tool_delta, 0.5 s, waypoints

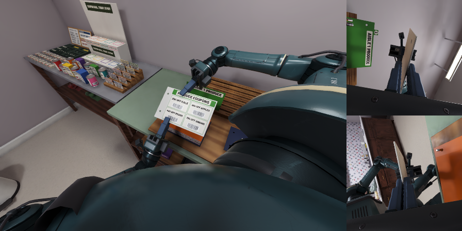R 41 300 382, -71 46 -53, 25 87 43, 2. L -22 366 293, 42 -50 75, -24 -87 -44, 12. Base. Head -35 49. Camera 514, 0 75 66, 100 0 0

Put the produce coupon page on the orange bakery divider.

R500500500500500500498 L500500500500500500488
